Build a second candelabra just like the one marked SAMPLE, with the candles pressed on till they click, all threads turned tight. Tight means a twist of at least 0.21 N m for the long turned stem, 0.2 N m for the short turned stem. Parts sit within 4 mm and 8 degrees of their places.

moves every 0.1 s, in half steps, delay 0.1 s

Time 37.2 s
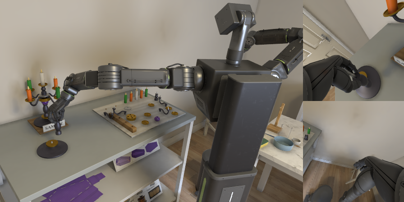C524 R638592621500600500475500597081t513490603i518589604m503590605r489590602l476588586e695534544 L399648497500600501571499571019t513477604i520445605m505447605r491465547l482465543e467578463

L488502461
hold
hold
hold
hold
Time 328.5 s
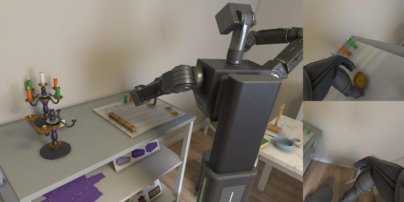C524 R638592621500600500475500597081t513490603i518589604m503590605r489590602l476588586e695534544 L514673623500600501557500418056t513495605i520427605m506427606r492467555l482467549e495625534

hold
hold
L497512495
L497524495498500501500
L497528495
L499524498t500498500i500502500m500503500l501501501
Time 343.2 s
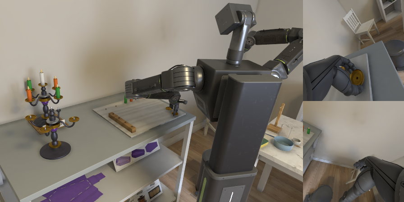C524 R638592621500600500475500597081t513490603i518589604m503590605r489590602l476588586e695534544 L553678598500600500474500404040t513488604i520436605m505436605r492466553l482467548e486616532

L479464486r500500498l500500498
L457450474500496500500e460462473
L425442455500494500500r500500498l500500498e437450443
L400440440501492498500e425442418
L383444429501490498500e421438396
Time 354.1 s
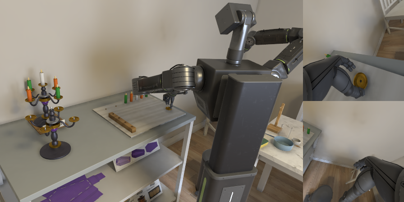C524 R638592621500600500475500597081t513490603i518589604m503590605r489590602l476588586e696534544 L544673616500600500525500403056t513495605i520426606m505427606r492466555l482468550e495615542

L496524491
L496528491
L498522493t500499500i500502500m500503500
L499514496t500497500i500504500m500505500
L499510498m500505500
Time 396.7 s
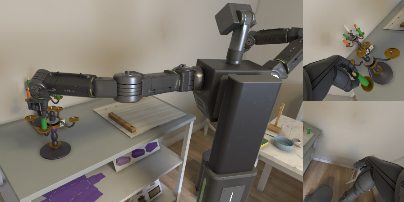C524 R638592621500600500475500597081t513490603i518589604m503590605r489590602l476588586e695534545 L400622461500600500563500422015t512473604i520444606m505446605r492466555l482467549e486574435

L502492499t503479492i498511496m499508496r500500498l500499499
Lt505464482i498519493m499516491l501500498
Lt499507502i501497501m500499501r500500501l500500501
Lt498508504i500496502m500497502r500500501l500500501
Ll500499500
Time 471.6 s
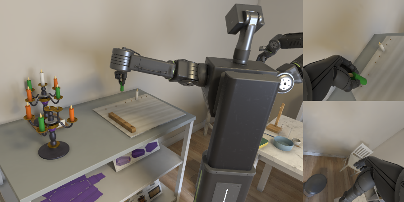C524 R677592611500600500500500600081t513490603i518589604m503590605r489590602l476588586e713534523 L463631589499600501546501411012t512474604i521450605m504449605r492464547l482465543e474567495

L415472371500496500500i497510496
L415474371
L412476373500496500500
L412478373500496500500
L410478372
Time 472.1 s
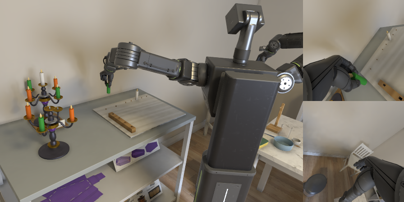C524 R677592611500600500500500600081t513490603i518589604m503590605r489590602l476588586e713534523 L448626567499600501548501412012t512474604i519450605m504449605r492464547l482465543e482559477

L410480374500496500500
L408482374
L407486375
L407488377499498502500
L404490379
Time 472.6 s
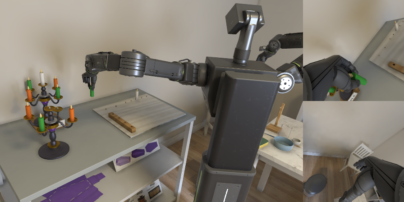C524 R677592611500600500500500600081t513490603i518589604m503590605r489590602l476588586e713534523 L428622541499600501550502414012t512474604i519450605m504449605r492464547l482465543e487564465

L401492382499498502500
L399496384
L397500389498498501500
L402504401498496501500
L414504419
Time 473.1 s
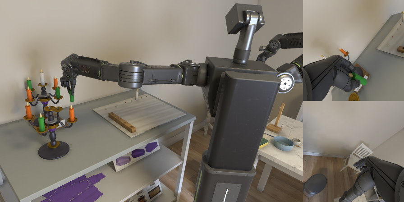C524 R677592611500600500500500600081t513490603i518589604m503590605r489590602l476588586e713534523 L410621520499600502551502414012t512474604i519450605m504449605r492464547l482465543e485574465

L442504447
hold
hold
hold
hold
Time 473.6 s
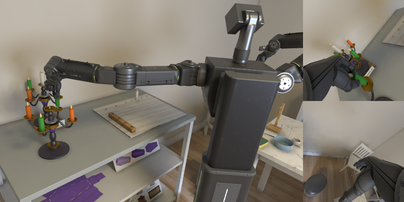C524 R676592611500600500500500600081t513490603i518589604m503590605r489590602l476588586e713534523 L397622507499600501552502415012t512474604i519450605m504449605r492464547l482465543e480578474

Lt500484494
hold
L502504499
L502510499502500501500
L502516499
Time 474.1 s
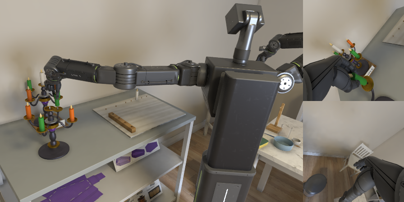C524 R677592611500600500501500600081t513490603i518589604m503590605r489590602l476588586e713534523 L396622507499600501553502415013t511475604i519450605m504449605r492464547l482465543e480578474

L502518499
L502522499
L502524499
L502518499
hold
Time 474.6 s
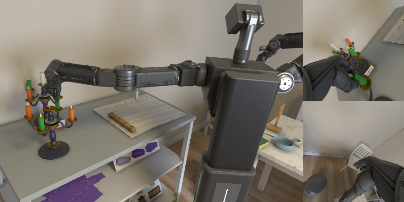C524 R677592611500600500501500600081t513490603i518589604m503590605r489590602l476588586e713534523 L397626507498600502553502415013t511475604i519450605m504449605r492464547l482465543e480581474

hold
Lt502483495i499509497
hold
hold
Lt501492498i499505499m500504498
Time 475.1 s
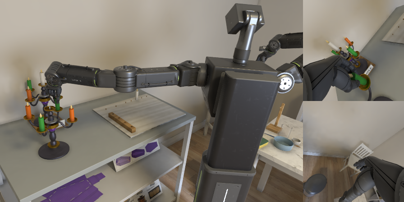C524 R677592611500600500501500600081t513490603i518589604m503590605r489590602l476588586e713534523 L397627507498600502553502415012t511475604i520450605m504449605r492464547l482465543e480581474

Lt500500499i499500500m500501500
Lt500501500i500499500m500499500
Lt500501500i500498500m500498500
Lt500501500i500498500m500498500
Lt500502500i500497500m500497500
Lt501504500i500495500m500495500r500500501l500501503
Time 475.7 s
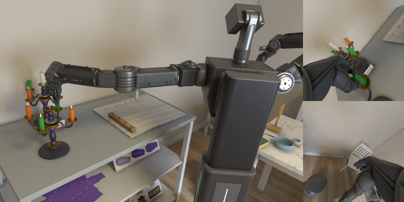C524 R677592611500600500501500600081t513490603i518589604m503590605r489590602l476588586e713534523 L397627507498600502553502415018t511477604i520447606m504447606r492464547l482465543e480581474

Lt501503500i500495500r500502505
Lt501501501m501497500l500501505
Lr500501503
L502492499t501499500r500500502
L502480499499500498500r500499503l501501502
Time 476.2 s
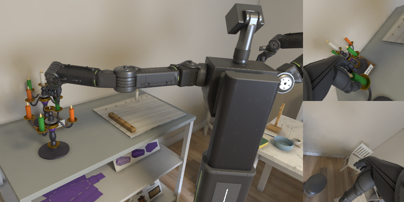C524 R677592611500600500501500600081t513490603i518589604m503590605r489590602l476588586e713534523 L397627507498600502553502415026t512480605i520442606m505442606r492466552l482466547e480581474

L503468497l501501502
L503464497497500497500r500500502
L501468498
hold
hold
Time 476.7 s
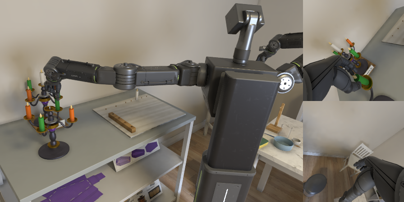C524 R677592611500600500501500600081t513490603i518589604m503590605r489590602l476588586e713534523 L397622507500600500553500415025t513479604i520442606m505442606r492466555l482467550e480579475

L502496499
Lt500496500i500506500m500506500
hold
Lt500496500i500506499m500506499
Lt500496500i500506499m500506499
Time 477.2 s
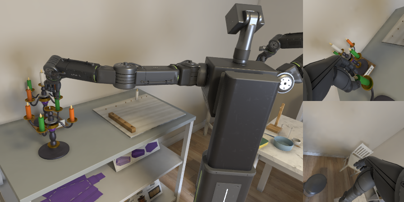C524 R677592611500600500501500600081t513490603i518589604m503590605r489590602l476588586e713534523 L397622507500600500553500415017t513476604i520447606m505447606r492466555l482467550e480578475

Li500505500m500505500
Lt500496500m500505500
Lt500496500i500504500m500505500
Lt500496500i500505500m500505500
Lt500496500i500505500m500505500
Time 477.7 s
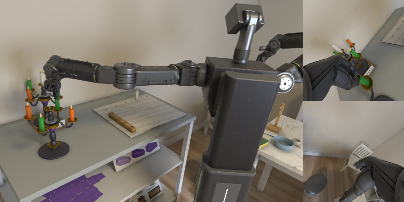C524 R677592611500600500501500600081t513490603i518589604m503590605r489590602l476588586e713534523 L397622507500600500553500415005t513471604i520454605m505454605r492466555l482467550e480578475

Lt500497499i500501499m500501499
Lt500492497i499502498m499503497r500500498l500500499
Lt501489496i499502498m499504497l500500498
Lt500493497i499501499m500504498r500500497
Li500503499m500505498l501500498
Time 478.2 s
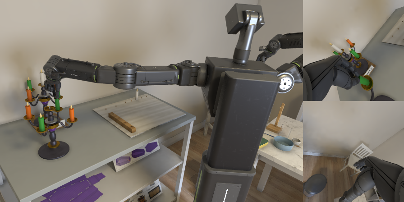C524 R677592611500600500501500600081t513490603i518589604m503590605r489590602l476588586e713534523 L397622507500600500553500415000t513468604i519456605m505455605r492466553l482467548e480578475

Lt500494498r500500498l501500498
Lr499500498
hold
Li499502500r500500498l500500498
hold
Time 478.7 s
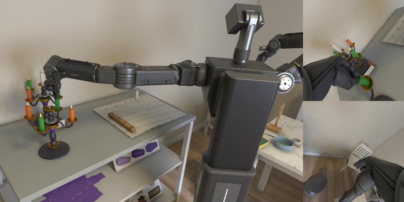C524 R677592611500600500501500600081t513490603i518589604m503590605r489590602l476588586e713534523 L397622507500600500553500415000t514469604i520457604m505456605r491466551l483467546e480578475

L501502498
L498510499t499493498r500499498l500499499
L496518499
L496524499
L494528498t499491497i499502499m500505498r499499499l500499499
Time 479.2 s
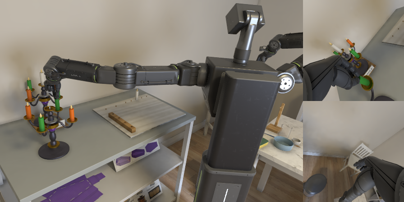C524 R677592611500600500501500600081t513490603i518589604m503590605r489590602l476588586e713534523 L396622507500600501553501415000t513469604i520457605m505456605r492465548l482466544e479579476

L493532496t499489497
L491534495t501489496i499503498
L489534493r500499499l500499499
L489536493t501489496
L489536493
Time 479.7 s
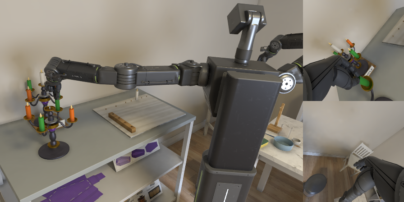C524 R678593611499600500501500600081t513490603i518589604m503590605r489590602l476588586e713534523 L397623508499600501553502415000t513470604i519457604m505457604r491464547l482465543e478580477

hold
hold
L489538493
L487540494
hold
hold
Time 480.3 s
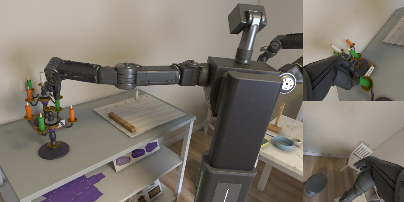C524 R678593611499600500501500600081t513490603i518589604m503590605r489590602l476588586e712534523 L397623508499600502553502415000t513470604i519458603m505457604r491464547l482465542e478581478

hold
hold
L485540496
L484540498
hold
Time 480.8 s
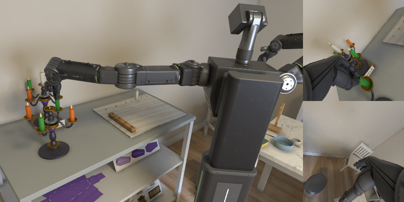C524 R679593611499600500500500600081t513490603i518589604m503590605r489590602l476588586e712533523 L396623508499600501553502415000t513471604i519458603m505458603r491464547l482465542e477581479

hold
hold
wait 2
L489530493
L492518492
L496508493
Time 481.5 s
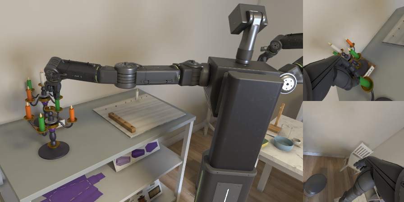C524 R678593611499600500500500600081t513490603i518589604m503590605r489590602l476588586e712533523 L396623508499600501553501415000t513471604i519458603m505458603r491464547l482465542e477581480

L498498491
L502490492
L504486493
L505484495
L505486497t500489497i499504499m499505497
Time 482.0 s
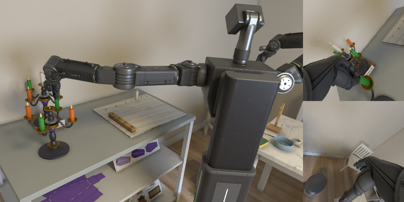C524 R677592611500600500501500600081t513490603i518589604m503590605r489590602l476588586e713534523 L396622507500600500553500415000t514469604i519457604m506456605r491464547l482465542e479579476

hold
Li499506498m499506497
Lt500490496i499505498m500504498
L504494499t500489496m500505498
hold
hold
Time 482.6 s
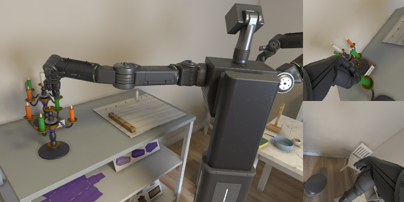C524 R676592611500600500500500600081t513490603i518589604m503590605r489590602l476588586e713534523 L396621507500600500553500415000t514467604i520458605m505457605r491464547l482465542e479578475

L504492501
L504488501t499495498i500499500m500500499r500500501l500500501
L504482501t499505500i501491501m500491500r500502505l501502505
L504474501t498512501i501485501m500485500r500502507
L502476499t499514501i500486501m500485501r500502506l501502505
L501478502t499503501i500498500m500498500l500501503
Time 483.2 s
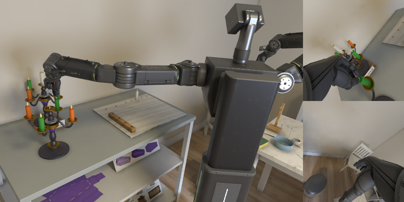C524 R677592611500600500501500600081t513490603i518589604m503590605r489590602l476588586e713534523 L397619507500600500553500415009t513471604i520450605m505450605r492466551l482466546e479577475

L512478516t500503500i499498500m500498500r500500502e507480489
L526476536t500504500i500496500m500496500l500500501
L548482567r500500501
L567492597r500500501
L581506615
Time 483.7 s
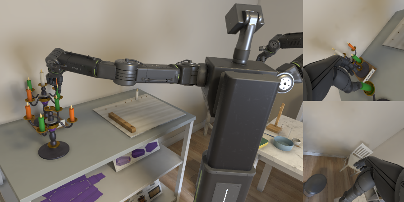C524 R676592611500600500500500600081t513490603i518589604m503590605r489590602l476588586e713534523 L399614512500600500553500415027t513480605i520441606m505441605r492466555l482467550e481574473

L586516625
L588522627502498501500
L587524629
L588526627e494462523
L586528627e488462536
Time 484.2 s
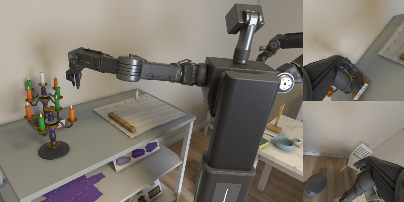C524 R677592611500600500501500600081t513490603i518589604m503590605r489590602l476588586e713534523 L415617535499600499553500415030t512482605i520440606m505439605r492466555l482467550e484568469

L586532627
L586534627502500499500
L586534625
L584534624502498499500
L584534624
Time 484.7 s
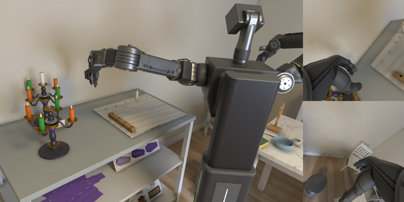C524 R677592611500600500501500600081t513490603i518589604m503590605r489590602l476588586e713534523 L431623560499600500554500416030t512482605i520440606m505439605r492466555l482467550e481561478

L584536624
L584536624
L584536624502498501500
L584538624
L583538622502498501500
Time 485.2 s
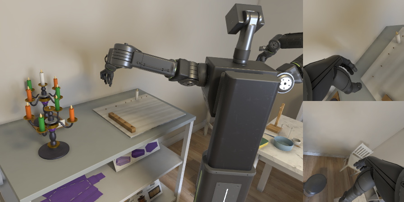C524 R677592611500600500501500600081t513490603i518589604m503590605r489590602l476588586e713534523 L447630584500600500554500416030t512482605i520440606m505439605r492466555l482467550e475565494

L583538622
L583538622502498501500
L583540622
L583540622502498501500
L583542622
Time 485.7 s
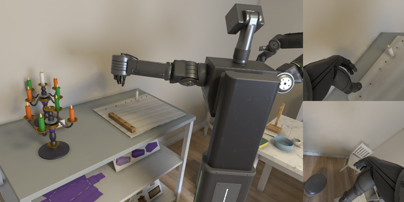C524 R677592611500600500501500600081t513490603i518589604m503590605r489590602l476588586e713534523 L463638609500600500555500417030t512482605i520440606m505439605r492466555l482467550e472581514

L583542622e539584624
L583546622
L580546619
L571546604
L558544584502498501500
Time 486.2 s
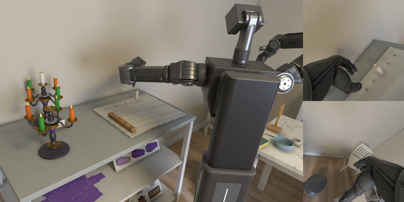C524 R677592611500600500501500600081t513490603i518589604m503590605r489590602l476588586e713534523 L478647633500600500556500417030t512482605i520440606m505439605r492466555l482467550e479597538

L540530552
L520518526
hold
hold
hold
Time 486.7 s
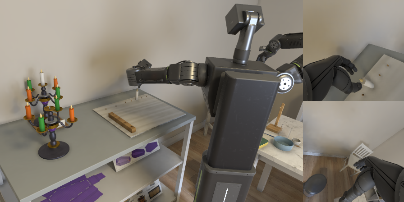C524 R677592611500600500501500600081t513490603i518589604m503590605r489590602l476588586e713534522 L486653644500600501557500418030t512482605i520440606m505439605r492466555l482467550e487603549

hold
L501512496
L501528496498500501500
L501556496
L501576498t500496500i500504500m500503500
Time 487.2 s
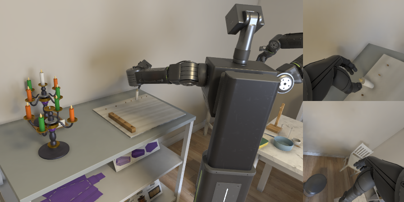C524 R677592611500600500501500600081t513490603i518589604m503590605r489590602l476588586e713534522 L486655644500600501557501418030t512482605i520440606m505439605r492466555l482467550e487604549

L501568498t500494500i500506500m500505500
L501544498t500494500i500507500m500505500
Lt500495500i500507500m500505500
Lt500496500i500507500m500505500
Lt500495500i500507500m500505500
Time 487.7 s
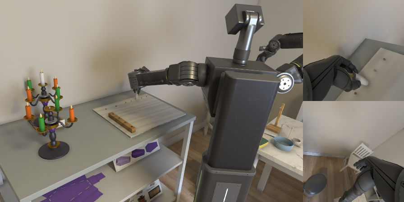C524 R677592611500600500501500600081t513490603i518589604m503590605r489590602l476588586e713534522 L486665644499600499557500418019t513476605i520446606m505444605r492466555l482467550e489608550

Lt500500499i499501499m500505500
Lt501494498i499504498m500502499
Lt501486496i498507497m500504497r500500498l500500499
Lt502481494i498509497m500505496l501500498
L501494498t501486496i499507498m500505498r500500497
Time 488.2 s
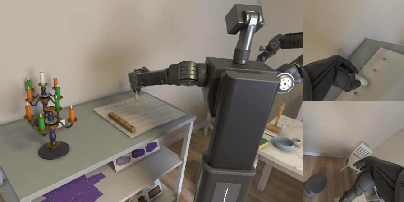C524 R677592611500600500501500600081t513490603i518589604m503590605r489590602l476588586e713534523 L486666644499600500557500418014t512475604i520450605m505448605r492466555l482467549e489608550

L501478498l501499498
L500458494i499508497m500506498r500500498l501500498
L489444478r500500498l500500498
L479436457
L460434427500498500500t502487496i498507498r500500498l500500498
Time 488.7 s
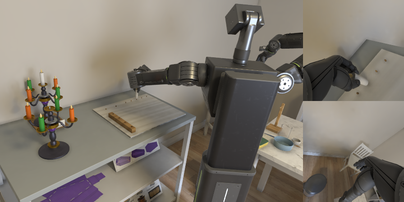C524 R677592611500600500501500600081t513490603i518589604m503590605r489590602l476588586e713534522 L486661644499600500557500418012t512474604i521451605m505447605r492466552l483467546e488606549

L448434403t503485496i498508498m500507497r500500498e438440409
L438438386500496500500t503483494i497509497m500508496r500500498l500499498
L434442376t503482494i497510496m499509496r500499498
L433444372501496498500
L434446370499496498500l500499499
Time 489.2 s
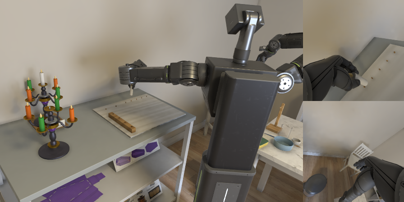C524 R677592611500600500500500600081t513490603i518589604m503590605r489590602l476588586e713534523 L476649626499600501558501419012t512474604i520450606m505448605r492466549l482466544e477595532

L432446370498494499500r500499499
L432448370498494499500
L432450370
L432452370498494499500
L430454369r499499499e522406396
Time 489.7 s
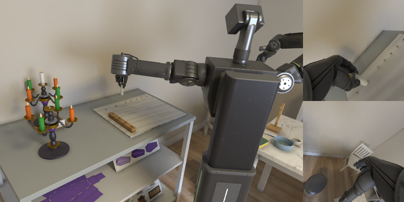C524 R677592611500600500500500600081t513490603i518589604m503590605r489590602l476588586e713534523 L463639602499600500561501420012t512474604i520450606m504448605r492465547l482465543e472576510

L430452369498494499500e530418398
L430454369501494498500
L430454367500494500500
L430456367500494500500
L430456369500494500500
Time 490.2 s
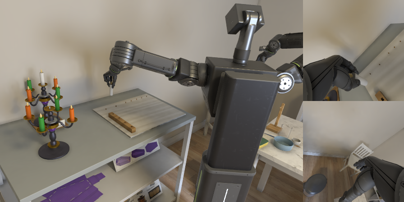C524 R677592611500600500500500600081t513490603i518589604m503590605r489590602l476588586e713534523 L450632580499600500563500422012t512473604i520450606m504448605r491464547l482465543e477560490

L430456369500494500500
L432456370500494500500
L430458369500494500500
L430458369
L430460369498496499500
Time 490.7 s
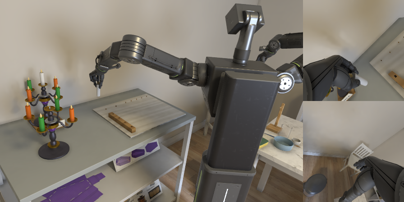C524 R677592611500600500500500600081t513490603i518589604m503590605r489590602l476588586e713534523 L435623552500600500566501425012t512474604i520450606m504448605r491464547l482465543e486552474

L430460367498496499500
L432462368498494499500
L432464368
L432464370500496500500
L430464369500496500500
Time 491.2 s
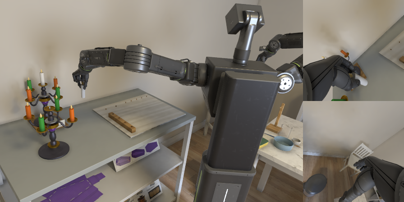C524 R677592611500600500500500600081t513490603i518589604m503590605r489590602l476588586e713534523 L421615527500600500569500427012t512473604i520450606m504448605r491464547l482465543e492558462

L430466369499496502500
L430466367499494502500
L430468367
L431472372498496501500
L440480386498496499500t501482494
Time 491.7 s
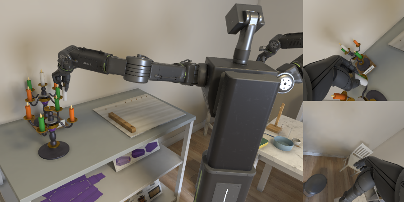C524 R677592611500600500500500600081t513490603i518589604m503590605r489590602l476588586e713534523 L408609504500600501571500429012t512474604i520450606m504448605r491464547l482465543e492566459

L450490408
L469496440
hold
hold
hold
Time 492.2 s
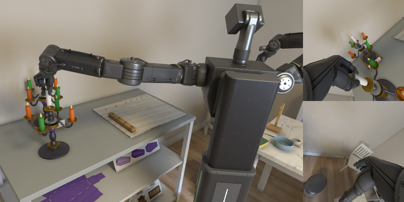C524 R676592611500600500500500600081t513490603i518589604m503590605r489590602l476588586e713534523 L397607484500600501572500431012t511474604i520450605m504448605r491464547l482465543e485570466

hold
hold
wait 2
L502506501501500498500
L503512503501500496500
L503518503
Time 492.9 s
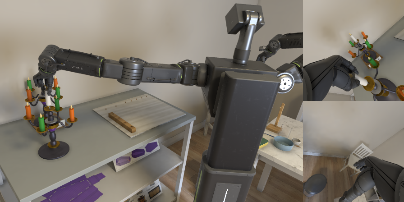C524 R677592611500600500501500600081t513490603i518589604m503590605r489590602l476588586e713534523 L397607484501600500572500431012t511474604i520450605m504448605r491464547l482465543e485570466

L503520503
L502524501
L502524501
L502518501t503482494i499509497
hold
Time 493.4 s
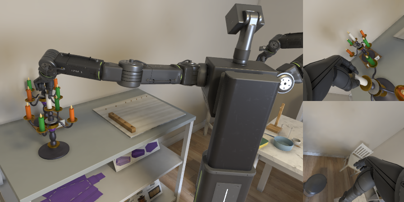C524 R677592611500600500501500600081t513490603i518589604m503590605r489590602l476588586e713534523 L397612484502600500572499431012t511474604i520450605m504448605r491464547l482465543e485573466

hold
Lt503484494i498508497m501507497
Lt503482494i498509497m500508497
Lm500508497
Lt502486496i498507498m500506498
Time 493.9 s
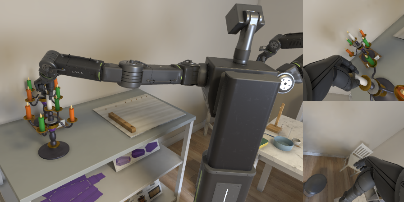C524 R677592611500600500501500600081t513490603i518589604m503590605r489590602l476588586e713534523 L397612484502600500572499431012t512473604i521451606m505448605r491464547l482465543e485573466

Lt501495499i499502499m500502499
Lt500501500i500499500m500499500
Lt500501500i500499500m500499500
Lt500502500i500498500m500498500
Lt500502500i500498500m500498500
Lt500505500i500493500m500494500r500501501l500500501
